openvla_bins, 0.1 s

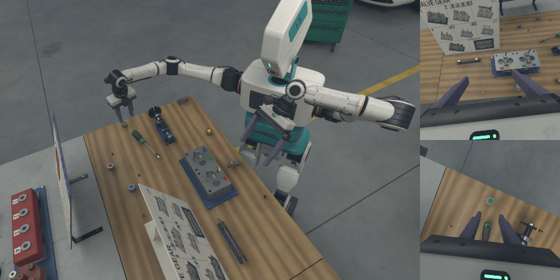R -430 -119 1394, -11 57 82, 72 -52 46, 52. L 163 38 998, -45 79 42, -51 -62 60, 128. Base. Camera 1025, -5 -68 -73

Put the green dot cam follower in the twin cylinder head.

118 127 141 132 139 141 103 128 128 128 128 128 128 255 128 128 128
